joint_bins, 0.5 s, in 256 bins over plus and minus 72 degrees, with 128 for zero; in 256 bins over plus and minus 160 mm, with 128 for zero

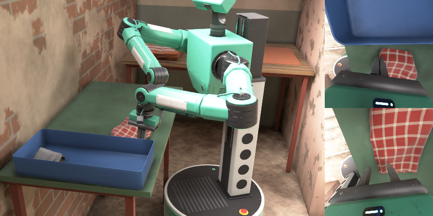R joints 107 -11 -106 96 -79 73 38, 411 183 41, 8 -4 -100, 90 -42 9, 48. L joints 91 70 -96 122 -96 79 107, 497 334 27, 12 -5 -99, 81 -57 13, 2. Torso joints 524. Base. Camera 747 1560 731, -24 -88 -41, -97 26 2

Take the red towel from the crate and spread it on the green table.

125 125 131 119 132 129 121 110 128 128 128 128 128 128 128 0 128 128 128 128
